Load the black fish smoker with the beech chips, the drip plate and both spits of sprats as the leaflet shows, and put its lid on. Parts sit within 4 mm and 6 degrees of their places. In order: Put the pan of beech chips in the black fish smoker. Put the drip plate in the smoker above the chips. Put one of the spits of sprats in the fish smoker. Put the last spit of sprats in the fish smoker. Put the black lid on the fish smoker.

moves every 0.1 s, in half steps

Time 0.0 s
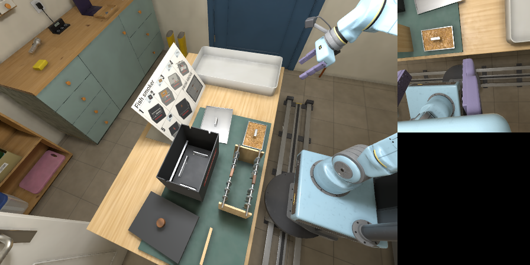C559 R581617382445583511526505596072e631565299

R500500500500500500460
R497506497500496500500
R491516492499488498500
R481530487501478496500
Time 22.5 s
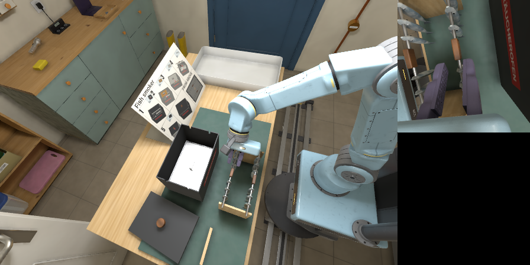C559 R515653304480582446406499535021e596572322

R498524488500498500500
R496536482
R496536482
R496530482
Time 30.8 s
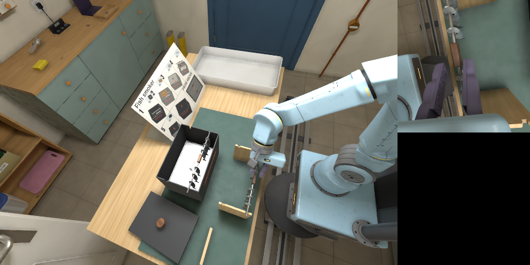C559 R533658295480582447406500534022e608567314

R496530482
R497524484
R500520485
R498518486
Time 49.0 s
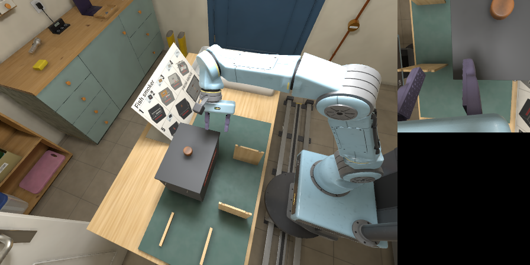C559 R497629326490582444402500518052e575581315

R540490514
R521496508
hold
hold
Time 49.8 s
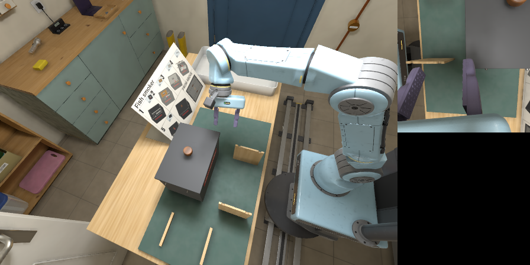C559 R504627329490582444402500518052e579578316

hold
hold
hold
hold
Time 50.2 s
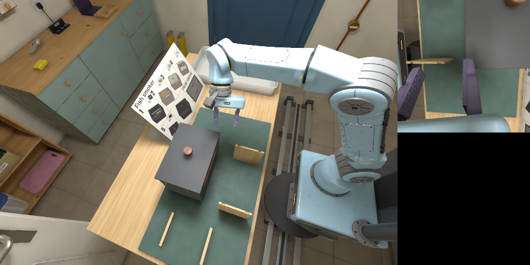C559 R504627329490582444402500518052e579578316

done
